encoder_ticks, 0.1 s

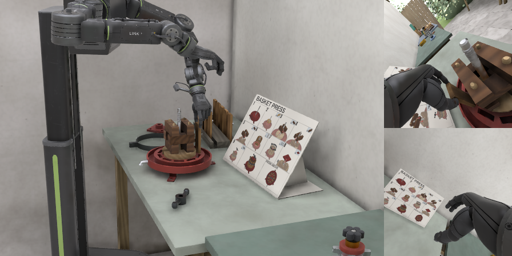R joints 84 90 -89 117 90 -33 4, 492 -330 450, 20 19 -96, 89 38 26, 59, tips 12 4 105, 20 75 105, 6 75 106, -9 34 55, -18 33 50. L joints 66 34 -111 99 47 -26 23, 430 28 174, -1 -1 -100, -43 90 0, 21, tips 13 -16 104, 13 -62 105, 5 -38 53, -8 -35 48, -18 -34 43. Torso joints 920. Base. Camera 625 -2110 847, -10 95 -31, 99 11 1
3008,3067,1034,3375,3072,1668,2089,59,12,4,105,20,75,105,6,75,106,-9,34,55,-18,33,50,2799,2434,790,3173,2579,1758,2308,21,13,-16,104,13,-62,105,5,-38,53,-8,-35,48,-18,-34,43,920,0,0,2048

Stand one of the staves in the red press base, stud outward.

3008,3067,1034,3375,3072,1668,2089,59,12,4,105,20,75,105,6,75,106,-9,34,55,-18,33,49,2791,2430,790,3162,2575,1764,2307,6,14,-29,102,14,-51,103,5,-38,52,-8,-35,48,-18,-34,44,920,0,0,2048
